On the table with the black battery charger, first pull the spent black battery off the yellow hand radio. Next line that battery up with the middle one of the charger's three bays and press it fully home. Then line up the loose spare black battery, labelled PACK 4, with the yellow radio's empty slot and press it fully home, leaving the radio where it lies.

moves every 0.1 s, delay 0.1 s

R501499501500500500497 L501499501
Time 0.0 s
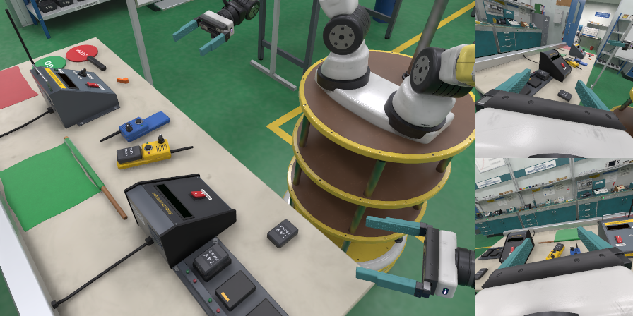C547 R459639504433512427426497567110e536550541 L557654340410521538539504592110e633574372

R500500500 L497500503500499499500
R499502499500499500489 L492500507500498498500
R497506497501497500500 L482500515500497496500
R494509494501496499486 L471502524500495493496
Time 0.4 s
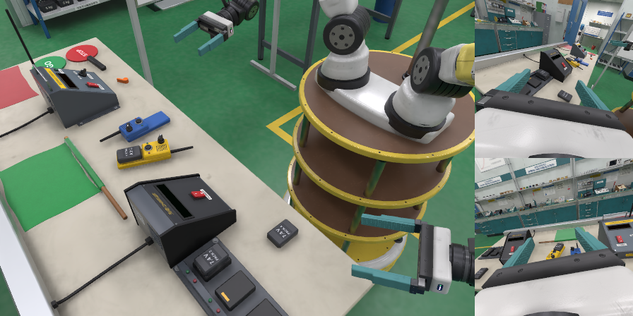C547 R458641503435513425424496565089e535551542 L551654345410526534536502593106e631571375

R492514491502495499500 L464503529500493491500
R490518489503493499485 L461502531499492490500
R488520488503492498500 L461502532499493489500
R487521487503491498485 L461503532500493489496
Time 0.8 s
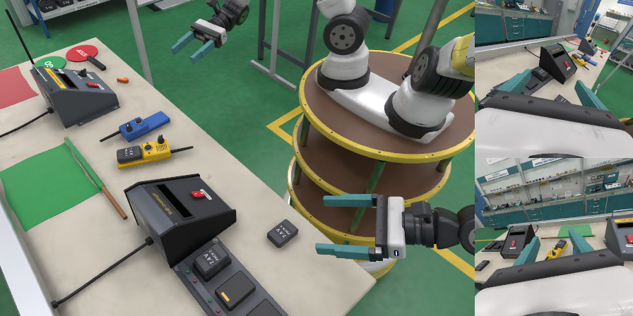C547 R453648498443517420418496558070e527556543 L535656357411538525527499596106e624560386

R487521486503491498500 L461503531500492490500
R488521485503492498485 L462502532500492490500
R488521486503492498500 L462502532500492489500
R488521486503491498485 L462503531499492489497
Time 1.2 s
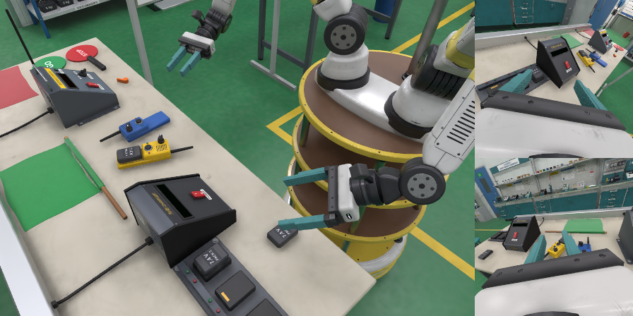C547 R447658491455522414411496546040e517564542 L518657371416552515514495599102e616552396

R487521486503491498500 L462503531499493490500
R487521486504491498485 L462502531500493490500
R488522486504492498500 L462502532500492490500
R488521487503492499491 L462502532500492490496
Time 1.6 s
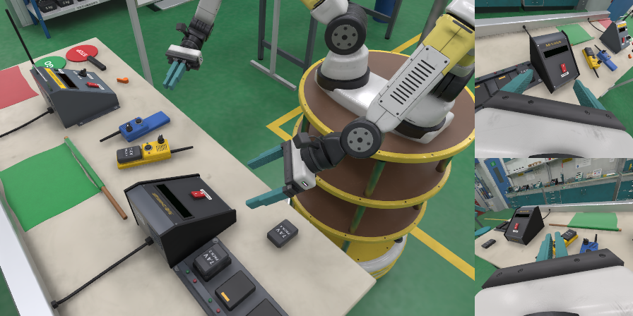C547 R441668485468528410405497532009e508574540 L500659386424565505502494600099e607549404

R490518488503492499500 L467502528499493491500
R492515490502494499500 L474501522499494493500e483507499
R493512492502496499500 L478501518500495494500e491515481
R493512491502496499500 L477501518500494493500e487519478
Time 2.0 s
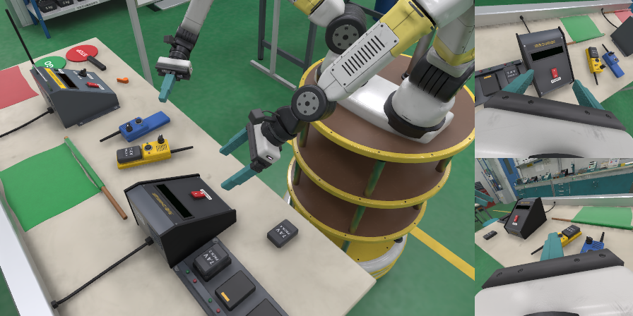C547 R436677480479532408402498522000e501582537 L485660397433575497490495599095e600552404

R491515489502495499500 L471502524500493491500
R490517490502495499500 L465503530500492489496
R491515490502495499500 L463504532500491487500
R493512491501496500500 L464504532499491489495
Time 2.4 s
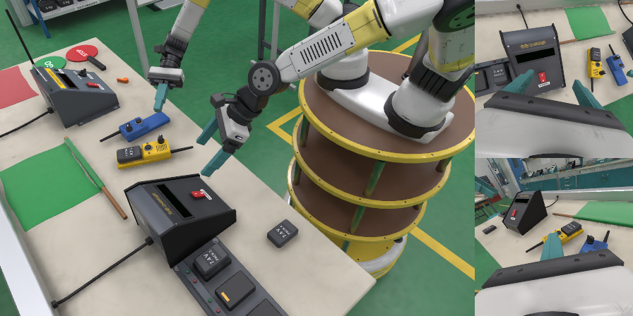C547 R431684476487535407401500514000e496590534 L469662411449585490477498597090e584561403

R494509493501497500500 L464504533499494494500
R497506495 L462504533499497500500
R498503497501499500500 L461505531498499504500
R499502498 L460505531498500506500
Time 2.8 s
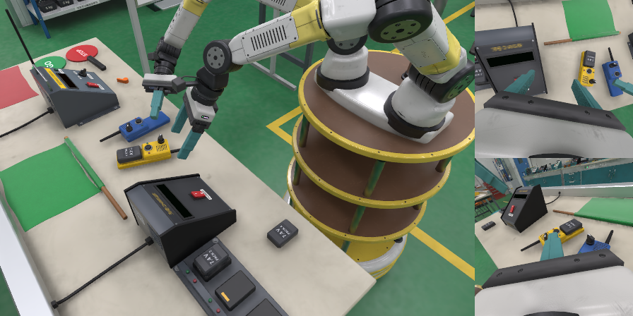C547 R429687474490536407401500511000e493595532 L451665426450585486473500596090e566570413

L459507531498500507500
L460510531497500508500
L461514530497500509500
L463519528497500510495
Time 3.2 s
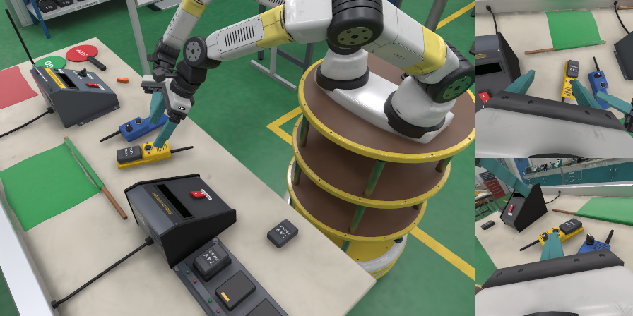C547 R429687473490536407401500511000e493595532 L435670438442580483473500596090e553580426

L466525526498500508500
L470528524499501506491
L477528517499500505500
L484523512498500505490
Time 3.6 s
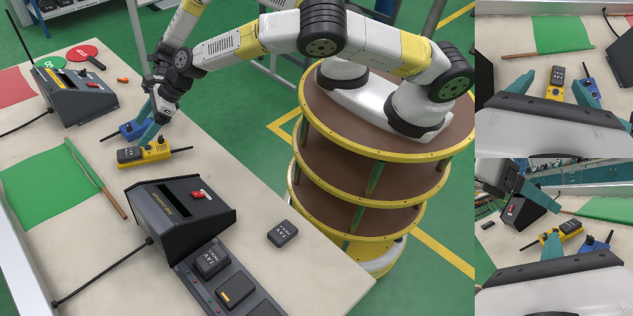C547 R429687473490536407401500511000e493595532 L421683450435574481472500596080e542594437

L491515508
L496509504
hold
L501500500
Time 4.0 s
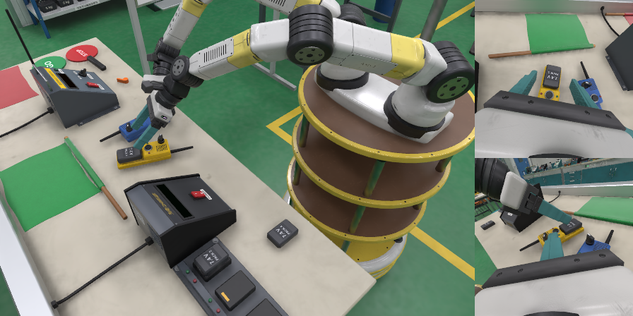C547 R429687473490536407401500511000e493595532 L419687451434572481472500596080e540599441

hold
hold
L502499499500500501500
hold
hold
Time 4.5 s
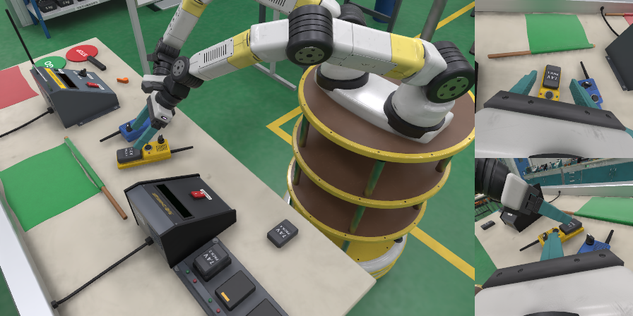C547 R429687473490536407401500511000e493595532 L419687451433572481472500596080e540598441

hold
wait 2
R503498500 L503498500
hold
L502498500
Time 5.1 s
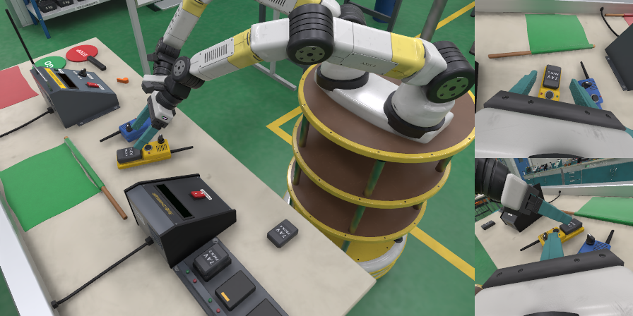C547 R429687473490536407401500511000e493595532 L419687451433572481472500596080e540598441

hold
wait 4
R501500495 L498501498500500500497
R501502488500499500500 L494504497
R500505479 L488508496
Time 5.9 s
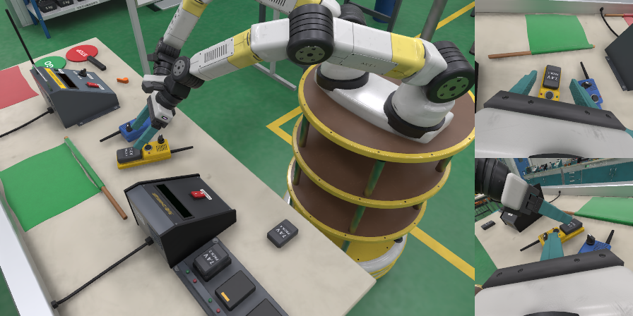C547 R429688472490536407401500511000e493595531 L418687451433572481472500596080e539601441

R500507474500499500500 L484511495500499500500
R500509477 L486513494
R500510483 L490513496500499501500
R501511488 L494512498
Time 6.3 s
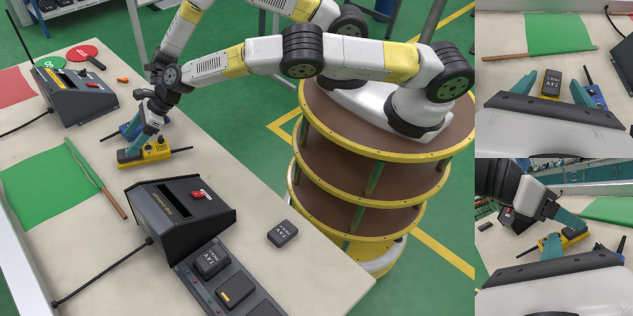C547 R428692462491536407400500509000e490599526 L411693449434573480471501596080e536613442

R501512492 L498512500
R501510495 L501513500500500501491
R501507497 L502513500
R502506499 L502509500
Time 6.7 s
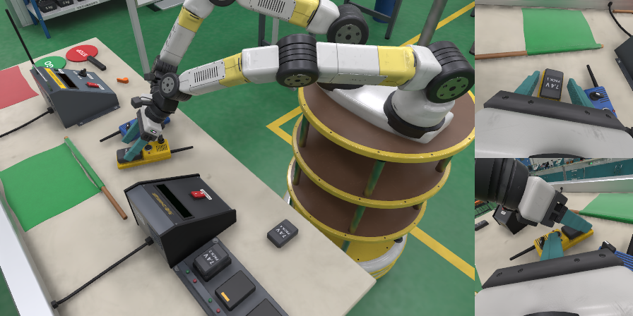C547 R428697459491536407400500509000e489603525 L410700448434572480471500596068e535618443

R501505499 L502506500
R501503500 L502503500
hold
hold
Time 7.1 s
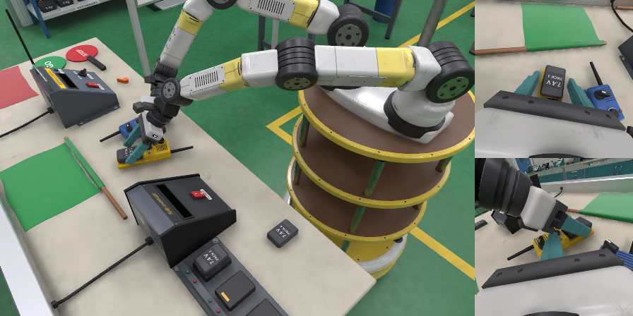C547 R428698458491535407400500509000e489604525 L410702448434572480471500596068e535619444

L502498500500500500460
L502498500500500500460
L502498500500500500460
hold
hold
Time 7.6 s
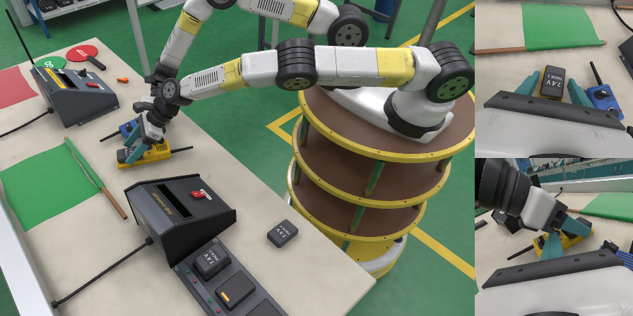C547 R428698458491535407400500509000e489604525 L410702448434572480471500596056e535619444

L502499500500500500460
R502503501501499500500 L502499500500500500490
L502499500500500500490
L502499500500500500490
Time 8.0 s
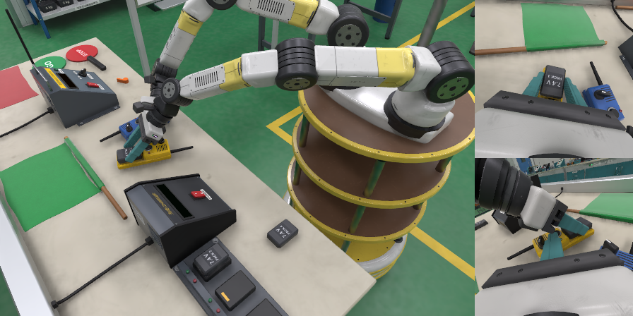C547 R428698458492535407400500508000e488605525 L410702448434572480471500596049e535619444

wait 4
L501495500
L501491500
L501481499
L501478499
L500481499
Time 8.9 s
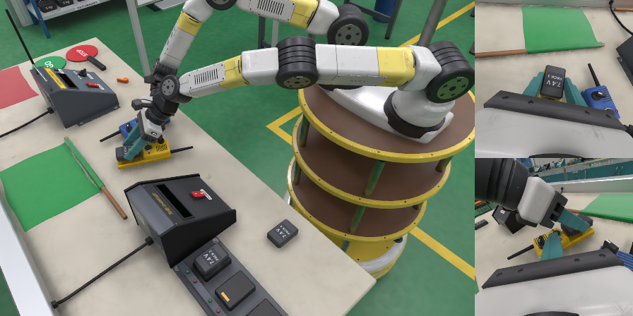C547 R428698458492535407400500508000e488605525 L409697448434572480471500596049e535616443

L501486499
L502492500
hold
hold
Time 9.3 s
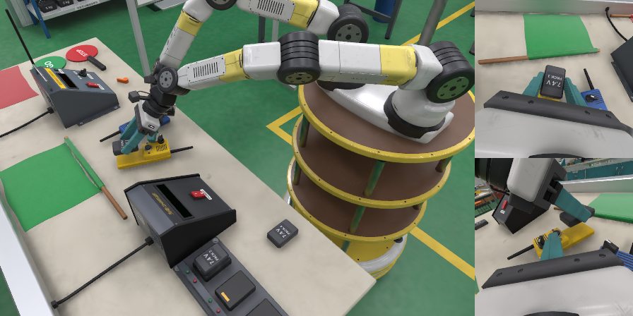C547 R428698458492535407400500508000e488605525 L409692448434572480471500596049e536614442

hold
L507496497
L515493494500499501500
L527486490500498501500
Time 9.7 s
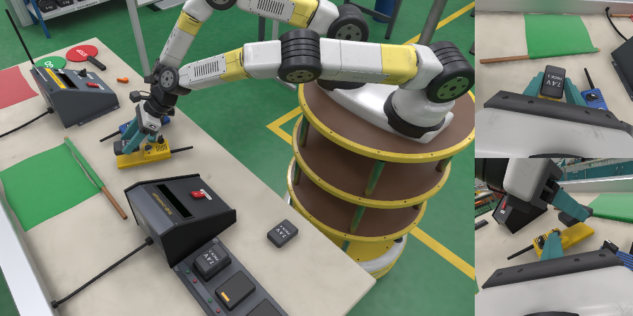C547 R428698458492535407400500508000e488605525 L413691446433572479470500595049e537609441

L538482487500497500500
L544480484500496499500
L546480482500496499500e522454492
L547480481500496499500
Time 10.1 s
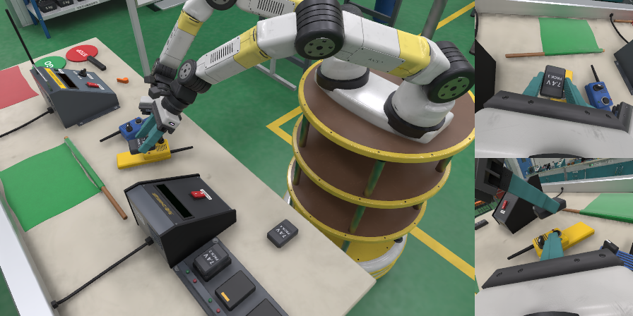C547 R428698458492535407400500508000e488605525 L432682439434571476465500594049e546587436

L547480481500495499500
L547481479500495499500
L546482477500496499500
L545484474500496500500
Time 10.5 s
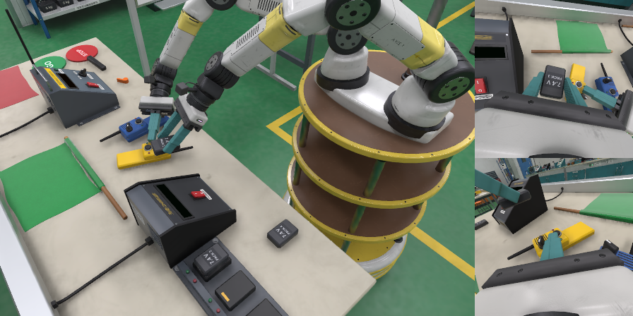C547 R428698458492535407400500508000e488605525 L450675431436572472460500592049e559569432

L544487471500495500500
L543490469500495499500
L541491467500496499500
L539493464500496500500
